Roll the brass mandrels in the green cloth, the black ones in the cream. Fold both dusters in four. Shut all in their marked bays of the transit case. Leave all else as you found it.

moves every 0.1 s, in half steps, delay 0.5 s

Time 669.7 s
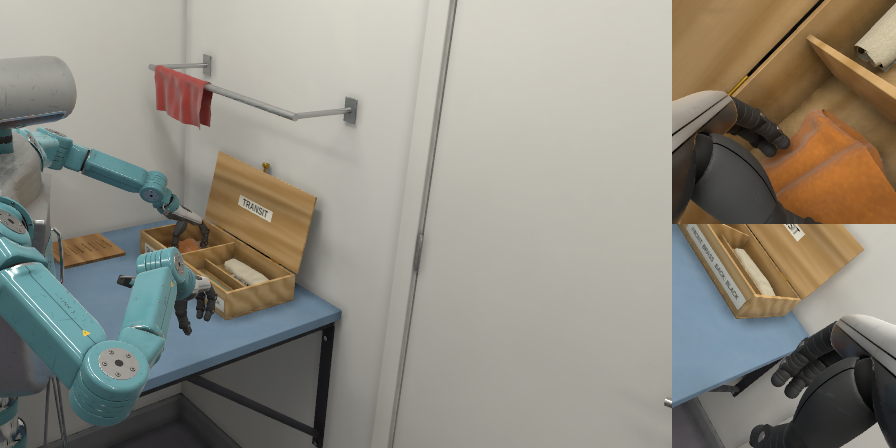C520 R444678572507598516539483590037t515521624i521573626m504573625e430648471 L414707731500600500423500436076t515498625i521408626m504405626e330632698

L502488501t500492500i500507500m500508500
L503486503501500498500t500489500i500510500m500512500
L504486506501500498500t500489500i500510500m500512500
L506488508t500489500i500509500m500512500
L506490508503500499500t500490500i500510500m500507500
L506490506t500491500i500509500m500505500
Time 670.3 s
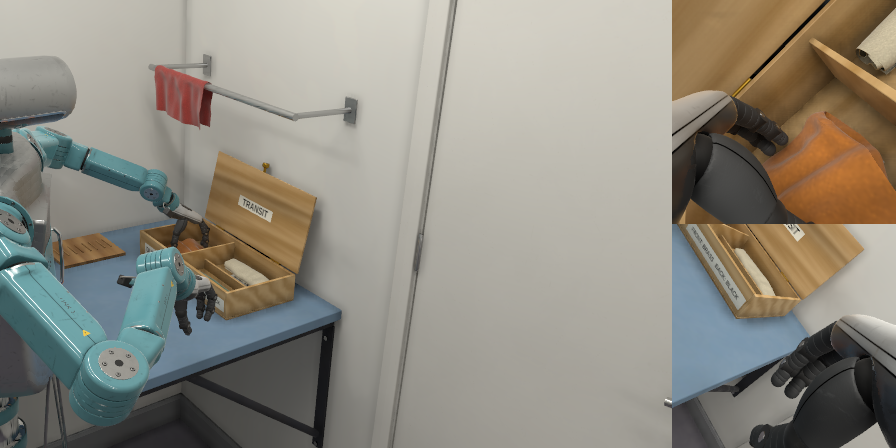C520 R444678572507598516539483590037t515521624i521573626m504573625e430648471 L414706731500600500423500436085t515503625i521404626m504403626e330631698

L506492506501500498500t500498500i500504500m500504500
L505496504t500498500i500503500
Lt500498499i500504499
Lt500499500i500501500
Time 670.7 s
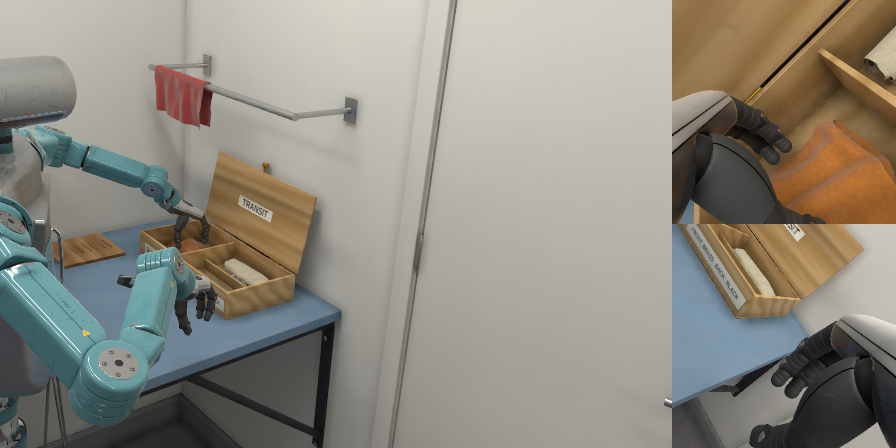C520 R444678572507598516539483590037t515521624i521573626m504573625e430648471 L415703732501600501423501436060t515491625i521415626m504417626e330630699

Lt500499500
hold
hold
hold
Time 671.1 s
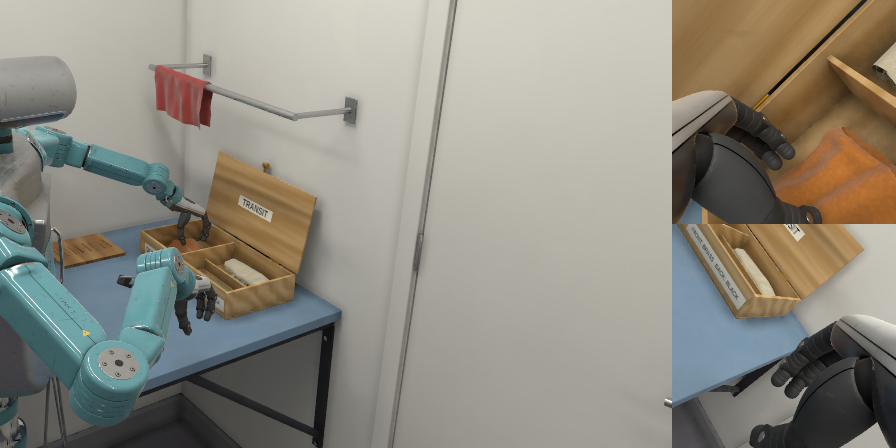C520 R444678572507598516539483590037t515521624i521573626m504573625e430648471 L416702734502600502423503437046t515484625i521423626m504423626e330630699

L496504501t500505500i500495500m500495500
L491506501t500509500i500491500m500491500
L487510502
L487512502
L491512501499500502500
L493514502
L496516501
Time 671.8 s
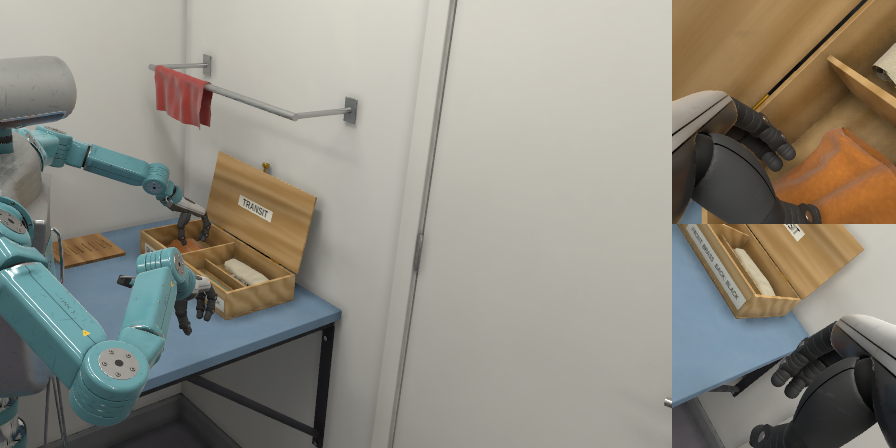C520 R444678572507598516539483590037t515521624i521573626m504573625e430648471 L416702734502600502423503436045t515483625i521423626m504423626e330630699

L498516499
L500516500
L500516500
L500514500
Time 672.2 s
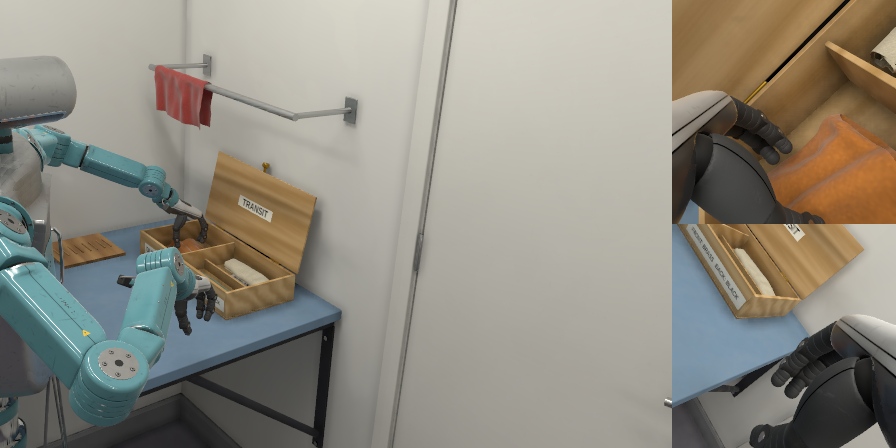C520 R444678572507598516539483590037t515521624i521573626m504573625e430648471 L414704734501600502423502436061t515491625i521415626m504415626e329630699

L500512500
L500508500
hold
hold
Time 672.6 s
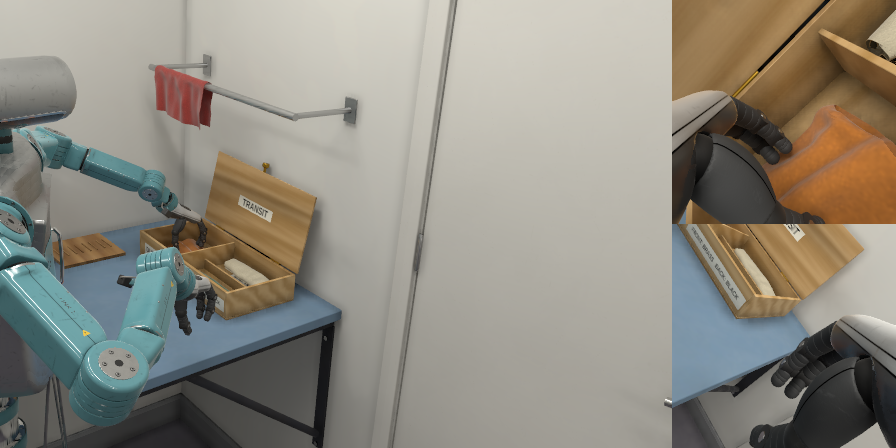C520 R444678572507598516539483590037t515521624i521573626m504573625e430648471 L413708734501600501423502436061t515491625i521415626m504415626e330631698

Lt500501500
L500504500
hold
hold
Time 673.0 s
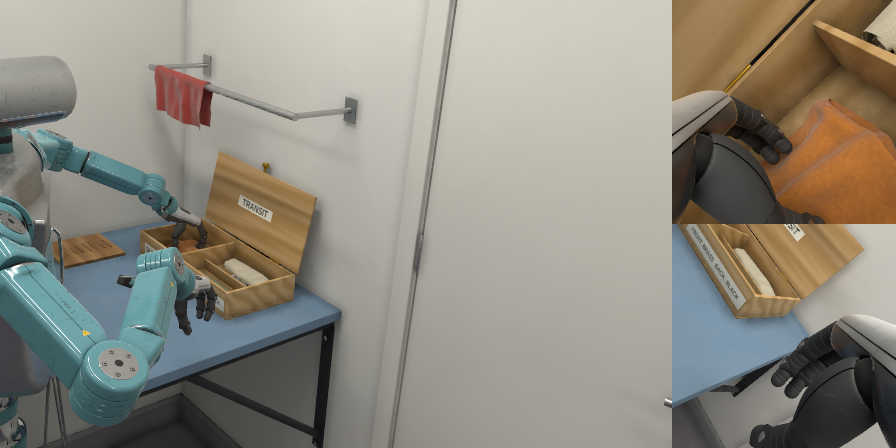C520 R444678572507598516539483590037t515521624i521573626m504573625e430648471 L413710734501600501423502436061t515491624i521415626m504415626e330633698

hold
L500506500m500499500
hold
L498504499
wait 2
Lt500505500i500496500m500496500
Lt500511499i500491499m500490499
L500506500t500515499i500490499m500487499
Lt501514499m500489499
Lt501511499m500497500
hold
Lt501503500m500503501
Lt501500500
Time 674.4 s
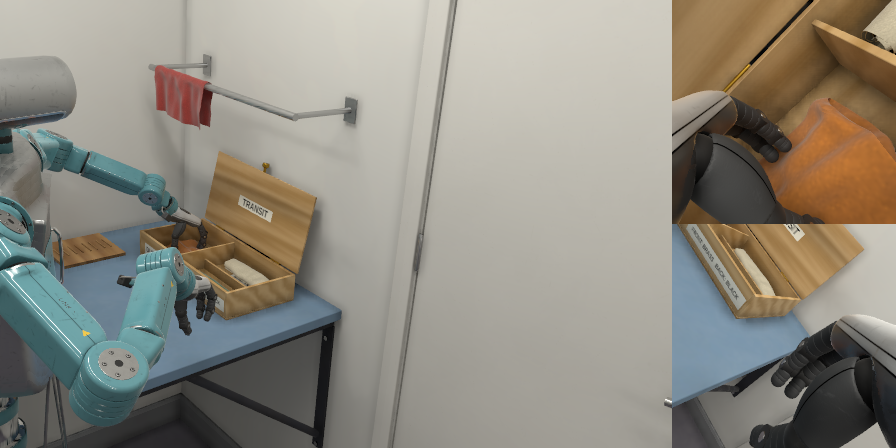C520 R444678572507598516539483590037t515521624i521573626m504573625e430648471 L413710734501600501423502436068t515494624i521412626m504411625e330633698

L498504499t500498500
Lt500497501i500503501
L499504502t500491502i500506501m500502500
Lt500487503i500508501m500504500
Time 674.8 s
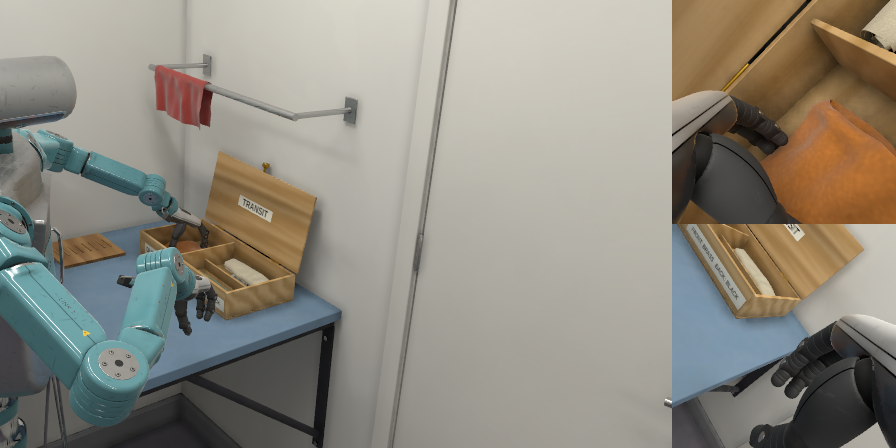C520 R444678572507598516539483590037t515521624i521573626m504573625e430648471 L413710734501600501423501436090t515508623i521405625m504402625e330633698

L499506502501500498500t500487502
hold
L499506502t500493501
L501506503501500498500t500496501i500499500
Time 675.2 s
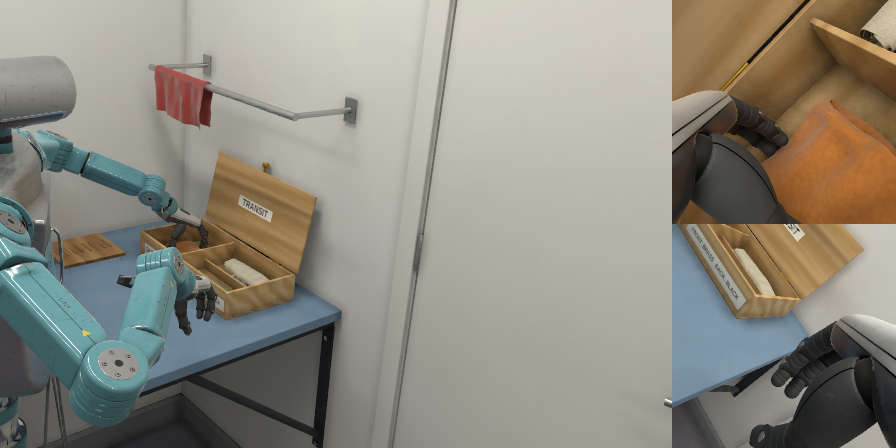C520 R444678572507598516539483590037t515521624i521573626m504573625e430648471 L413711734501600501423501436088t515508623i521406625m504404625e330633698

Lt500497500
Lt500498500m500499500
Li500498500
L500500500500500500500t500499500
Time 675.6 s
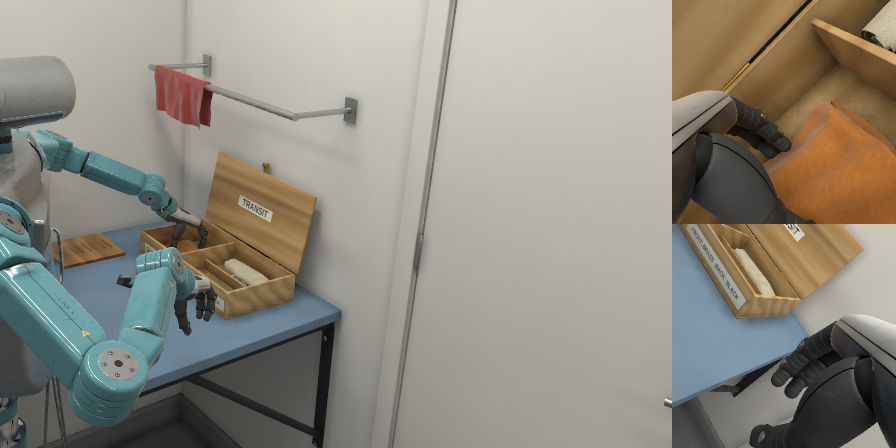C520 R444678572507598516539482590037t515521624i521573626m504573625e430648471 L413710734501600501423501436076t515502625i521412626m504408625e330633698

L500494500
L501486503503500499500i500499499
L501476503503500497500
L500468500t501501500i500494500m500497500
L500464500i500494500
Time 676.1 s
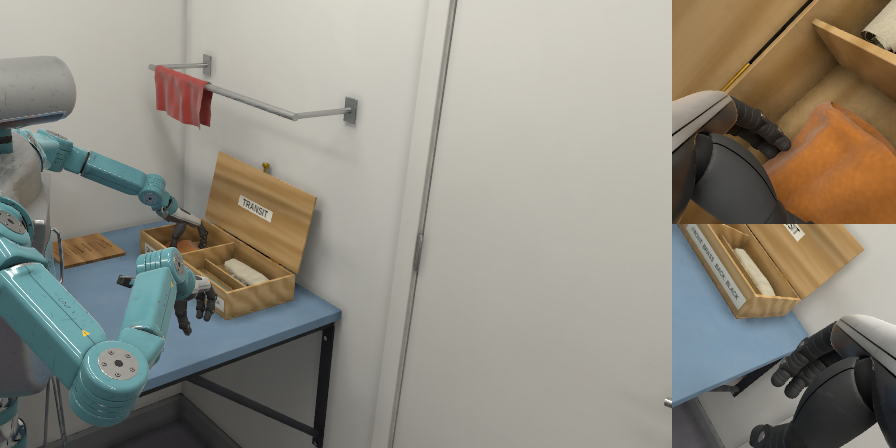C520 R444678572507598516539483590037t515521624i521573626m504573625e430648471 L413710734501600501423501436078t515503625i521411626m504407625e330633698

L500462500
L497460497
L496460494
L494460492
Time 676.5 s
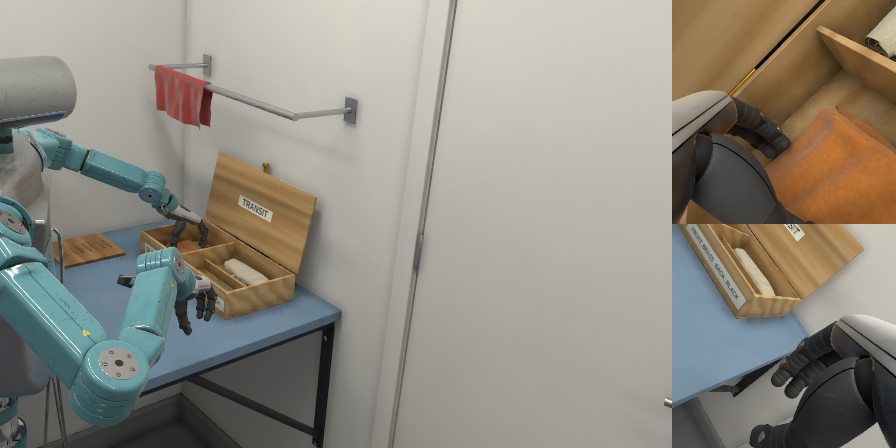C520 R444678572507598516539483590037t515521624i521573626m504573625e430648471 L413707734502600501423502436078t515502625i521410625m504407625e329631698

L491460488499500502500
L489460488
L488464487
L488468487
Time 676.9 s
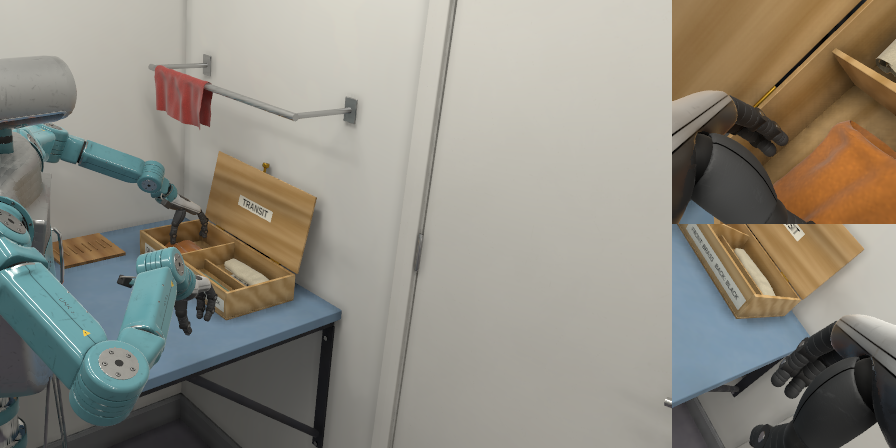C520 R444678572507598516539483590037t515521624i521573626m504573625e430648471 L413699734502600502423502436083t515503625i521404625m504404625e327627699

L488470485497500501500
L488474485
L489478488
L494486494
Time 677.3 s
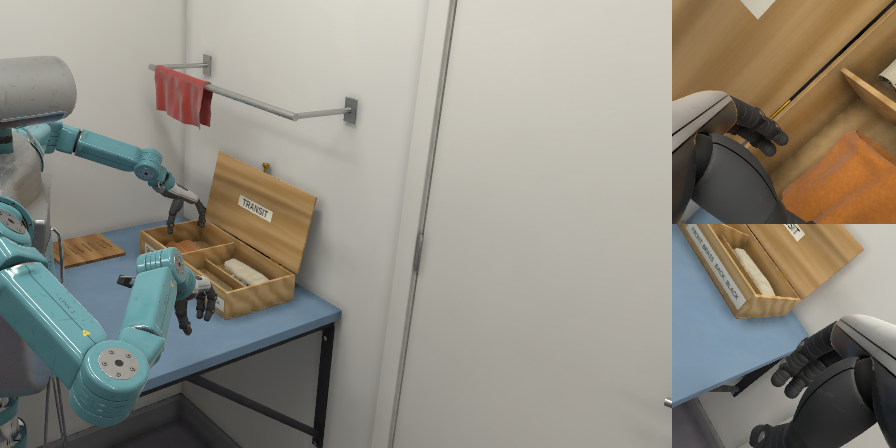C520 R444678572507598516539483590037t515521624i521573626m504573625e430648471 L411691732501600502423502436084t515503625i521404625m504404625e324621699

hold
hold
hold
R502494505501508498500 L493496495501500498500t500496500i500505500m500505500
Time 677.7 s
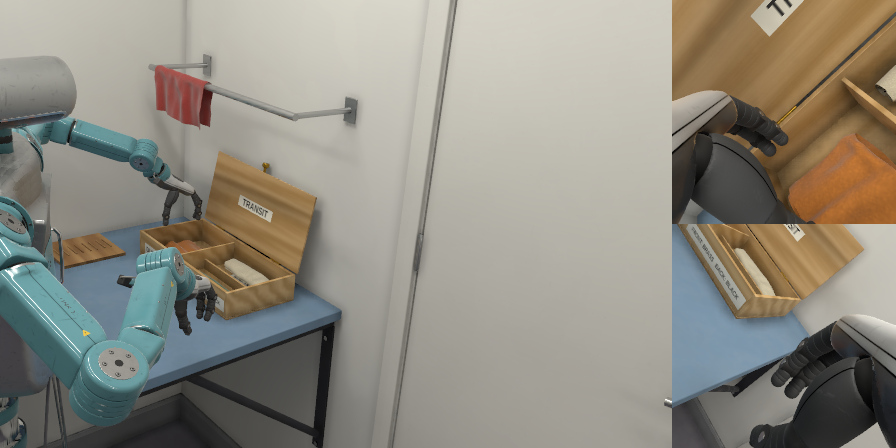C520 R444678572507598516539483590037t515521624i521573626m504573625e430648471 L408684728501600501423501436084t515503625i521404625m504404625e320615698

R505490510503516497500 L484492490503500497500t500490500i500510500m500510500
R508486513503522497500 L479488488504500495500t500489500i500512500m500512500
R510484514504524495500 L475488487504500495500t500490500i500512500m500512500
R511482517504526495500 L473486486505502493500t500490500i500512500m500512500
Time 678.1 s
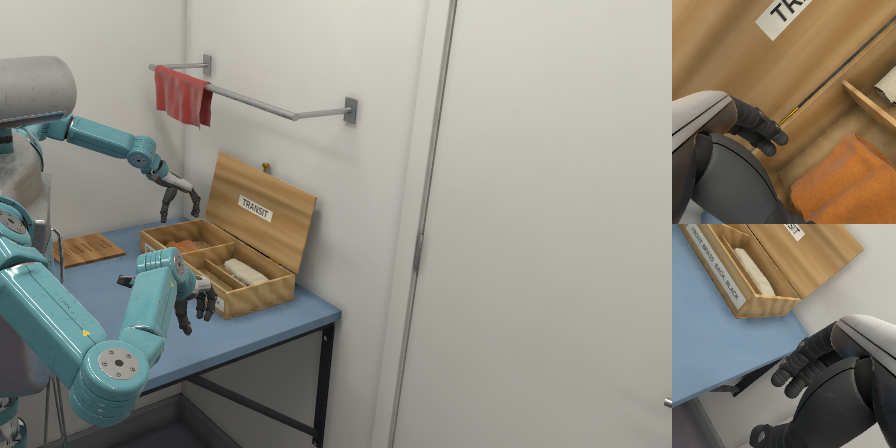C520 R444678572507598516539483590037t515521624i521573626m504573625e430648471 L408682728501600501423501436084t515503625i521404625m504404625e320613698

R510482519504528495500 L472486484506502494500t500490500i500511500m500511500
R510480519503530492500 L470484483506500494500t500490500i500505500m500505500
R512478519503532492500 L468484482505500493500t500501500
R512478521505532493500 L468484482505500493500t500496499i500505499m500503499
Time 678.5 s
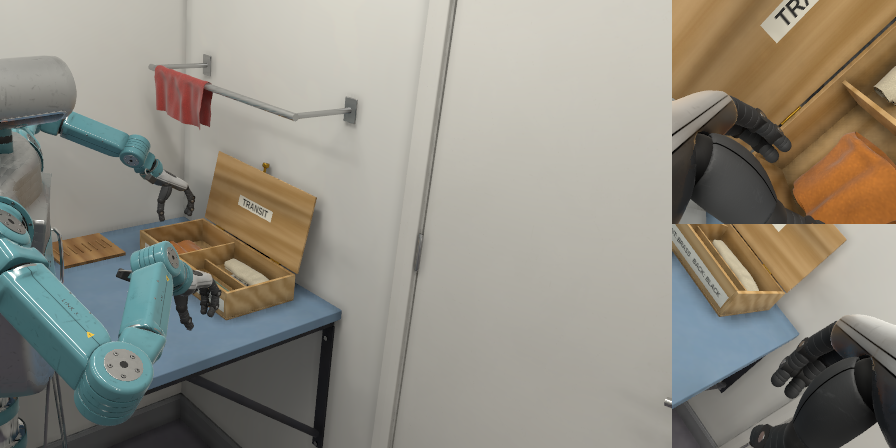C520 R446675575511598517550480584037t515521624i521573626m504573625e431650474 L404680726504600503423505436064t516494625i521415625m504414626e317609697

R512478521505532493500 L468484482505500491500t500498500i500502500m500502500
R512478521505534493500 L467482480505502491500i500502500m500501500
R514478522505534493500 L467484480505502493500t500492499i500504500m500503500
R514478522503532492500 L468484482506500494500t500499500i500501500m500501500
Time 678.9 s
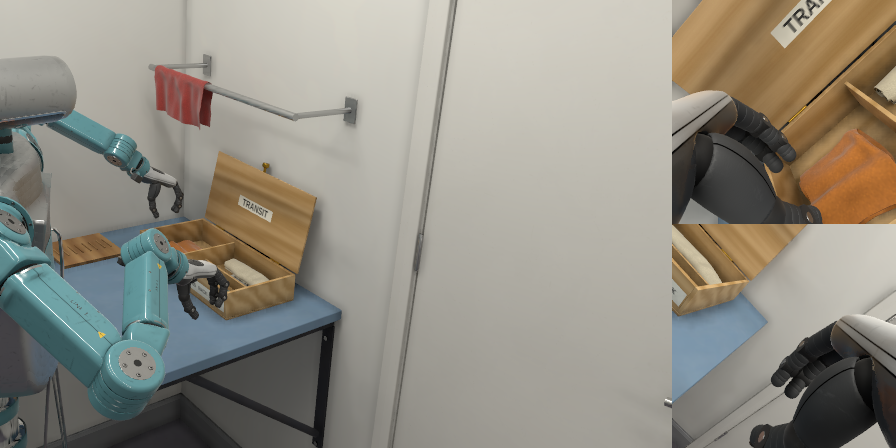C520 R448671578519597516566475571037t515521624i521573626m504573625e433654483 L398677722509599508423512437042t515483625i521425626m504425626e311600694

R512480521503532492500e511494565 L470484483506500494500i500499500m499500500
R512480521505530493500 L470484483505500493500i500497500m500499500
R510480520505528493500e508486556 L469486485505500493500t500501500m500499500
R507484517504524495500e531446538 L475488487505500493500
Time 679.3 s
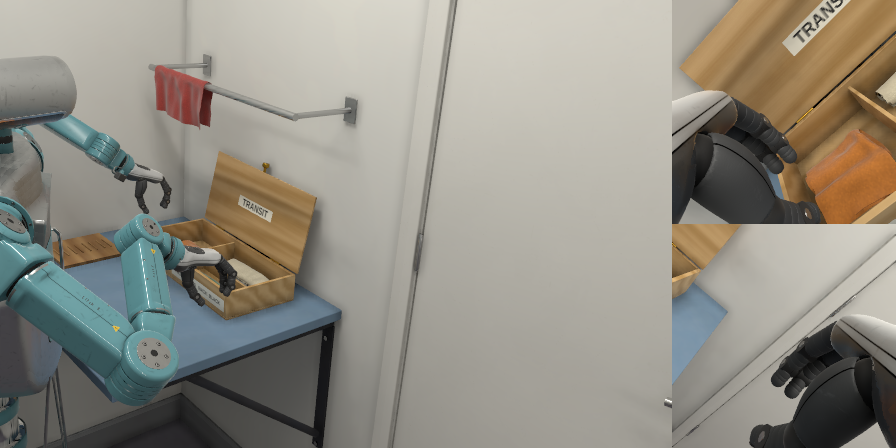C520 R451666583527595514580470552037t515521624i521573626m504573625e436657496 L391673718515598512424519438038t516481625i521428625m504427625e304594689

R502488518503518497500e557382524 L481490489504500495500
R509488512501518496500e559346519 L484492490503502497500
R513488507501520496500e536368525 L482492491503502497500
R508488507503516499500e513412528 L484492492503500497500
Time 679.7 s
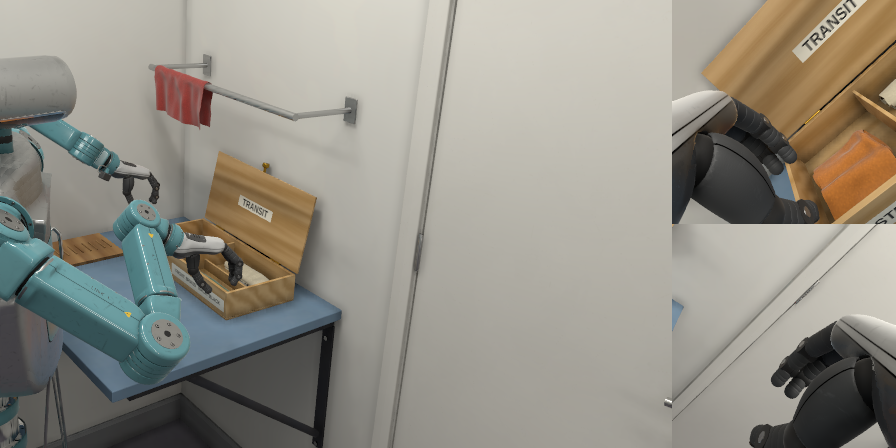C520 R454662587534593510588464531037t515521624i521573626m504573625e438657510 L385669715520597516425526439037t515479624i521428625m504427625e296592683

R502492505502508501500e505454517 L491496495
R502498501
hold
R500500500500500500500
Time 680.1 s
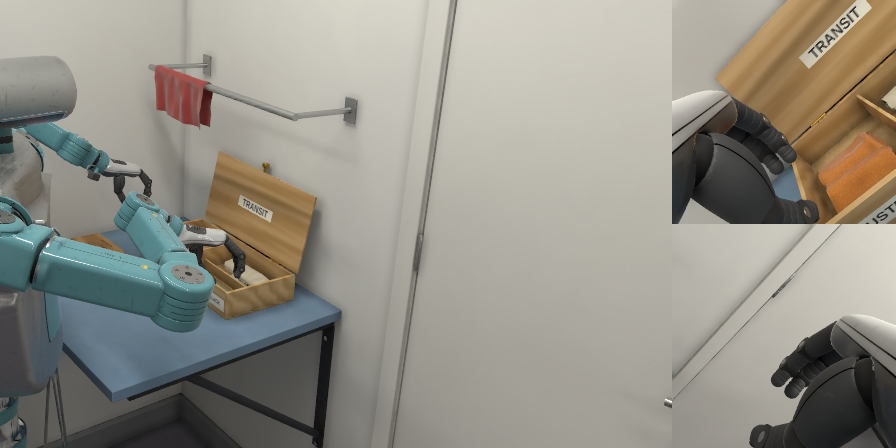C520 R456659590540592506590460517037t515521624i521573626m504573625e447636517 L381667713524595519425530441037t515479624i521427625m504427625e290592678

R500498500 L498498499
R500492500e497496501 L500492500e496498499
R498480499e494490498 L500482500e494490500
R498468499e491484497 L500470500e492478504
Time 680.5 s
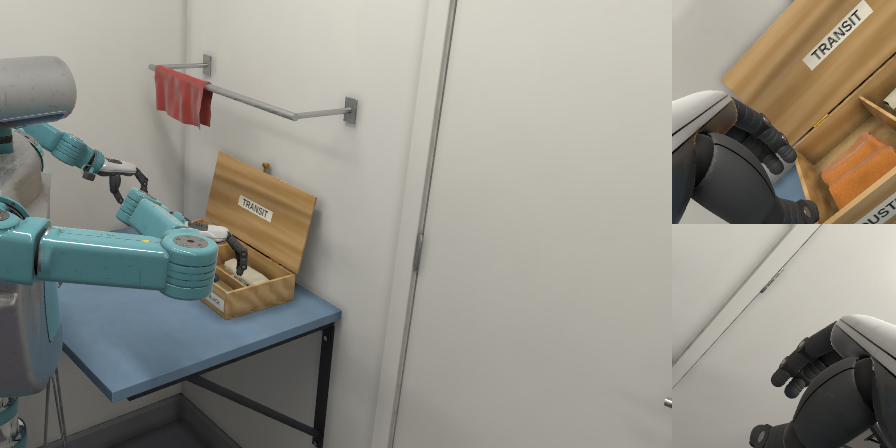C520 R457658591540592505591460511037t515521624i521573626m504573625e449623521 L379666712525595520426532441037t515479624i521427625m504427625e287592676

R498460499e487482495 L498460499e492468504
R500454500e487484495 L500452500501500498500e493462502
R500452500e486486497 L500450500e494458500
R500456500e486484497 L500456500e495462502
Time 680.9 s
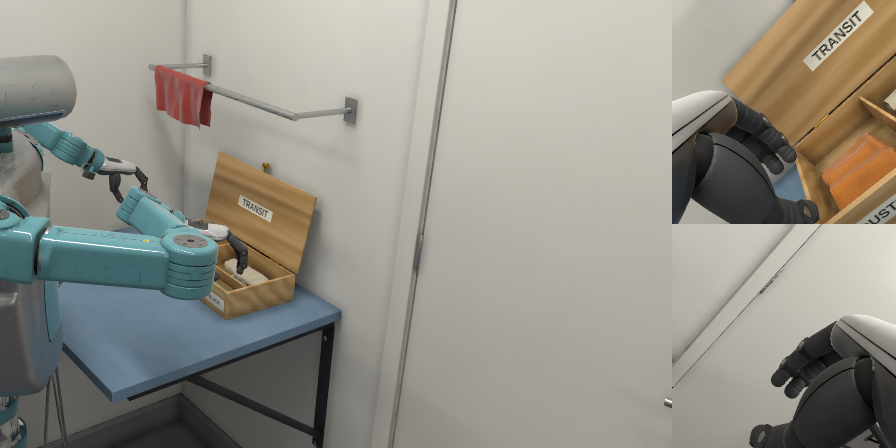C520 R457656591540591505591460511037t515521624i521573626m504573625e449623521 L379665712525595520426532441037t515479624i521427625m504427625e287592676

R500460500e486482497 L500460500e496466505
R500460500e486482497 L500460500e496466505
R500460500e485480499 L500458500e496462505
R500458500e485478499 L500458500e498462506
